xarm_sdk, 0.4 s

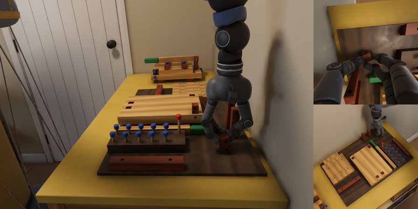R 856 -509 66, -1 0 -100, -92 39 1, 4, tips 0 -13 174, 15 22 179, -15 4 172. Base. Camera 605 -980 394, 12 91 -40, 98 -17 -8
arm.set_servo_cartesian([855.8, -508.5, 66.3, 179.7, -0.4, -113.3])
arm.set_gripper_position(20)
arm.move_thumb(0.0, -13.4, 174.0)
arm.move_index(15.2, 21.7, 178.6)
arm.move_middle(-15.2, 3.6, 171.7)
base.move(0.0, 0.0, 0.0)

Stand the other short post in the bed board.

arm.set_servo_cartesian([855.9, -508.6, 74.5, 179.7, -0.3, -113.5])
arm.set_gripper_position(0)
arm.move_thumb(0.0, -0.4, 168.8)
arm.move_index(15.2, 0.2, 170.7)
arm.move_middle(-15.2, 2.2, 172.6)
